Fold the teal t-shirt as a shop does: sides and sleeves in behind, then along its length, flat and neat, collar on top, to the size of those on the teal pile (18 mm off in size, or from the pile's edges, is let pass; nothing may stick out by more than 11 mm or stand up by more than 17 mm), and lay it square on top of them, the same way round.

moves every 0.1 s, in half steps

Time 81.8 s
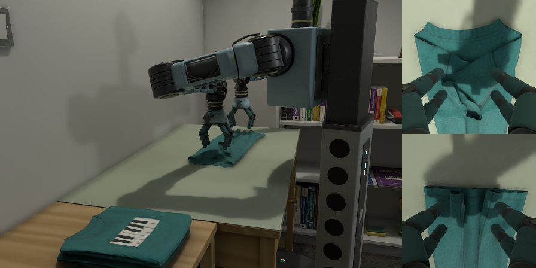C514 R547584644500600500592500461064t519462631i519542631m481540631r481459631e622512649 L514582561500600500409500541061t519536631i519459632m481460631r481540631e478516494

R495492504t500512500i500489500m500488500r500512500 L516488512500470500500t500488500i500511500m500512500r500488500
R495494504t500510500i500489500m500488500r500512500 L517490511500470500500t500495500i500512500m500512500r500488500
R493494502t500505500i500489500m500495500r500505500 L517492511500470500500t500495500i500511500m500505500r500494500
R492496504t500503500i500495500m500495500r500505500 L517494511500468500500i500505500m500506500r500495500
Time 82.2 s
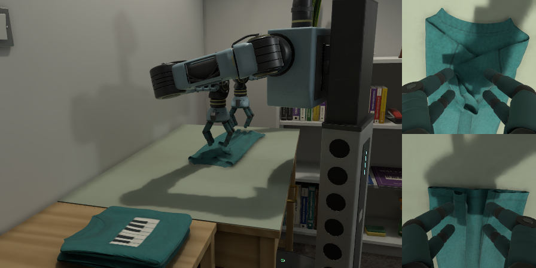C514 R546583644500600500592500461041t519473631i519529632m481529631r481470631e621512649 L517581563500600500403500525039t519527631i519472632m481471631r481529631e479517497

R492496504t500501500m500499500r500502500 L517496511501468498500i500503499m500504499r500496499
R493498502t500505499i500494499m500492499r500508499 L519498512501468498500t500492498i500512497m500513497r500487497
R493498502t500501500i500498500m500499500r500501500 L519500512500468500500t500499500i500502500m500502500r500498500
R495500504i500498500r500501500 L517500511502468501500t500501500
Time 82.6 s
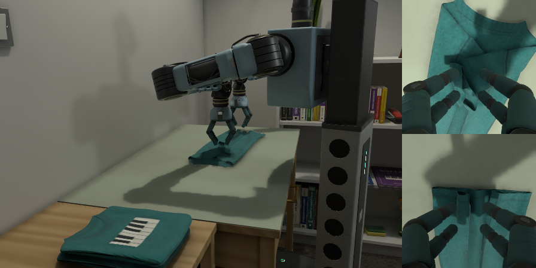C514 R545583645500600500592500461034t519475631i519526631m481525631r481474631e620512649 L520581565500600500400500507029t519523631i519478631m481478630r481522630e480518500

R495500504 L517502511502470501500m500496501e505502519
R495502504m500501500 L517504511500470500500i500498500
R496502502 L515506509500472500500
R496504502 L515506509500474500500
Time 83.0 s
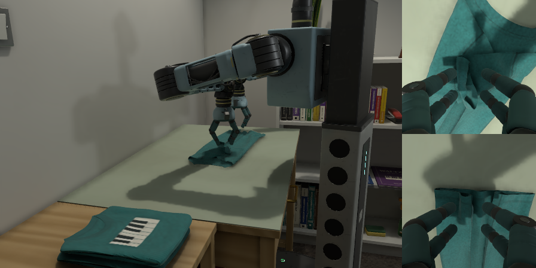C514 R544583646500600500592500461035t519474631i519526631m481526631r481474631e619513650 L522581567500600500400500490034t519525631i519475631m481475631r481525631e481519503

R496504502 L514506508500476500500
R496504502 L514508508500476500500
R496502502 L512508507501480498500
R497502500 L511506506503482500500
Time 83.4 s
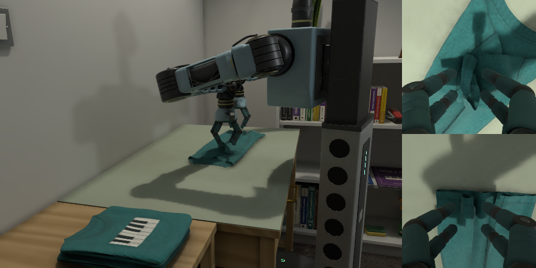C514 R543584647500600500592500461035t519474631i519526631m481526631r481474631e618513650 L524583569500600500402500478034t519525631i519475631m481475631r481525631e482521505

hold
R498500499 L504502501500494500500
hold
hold
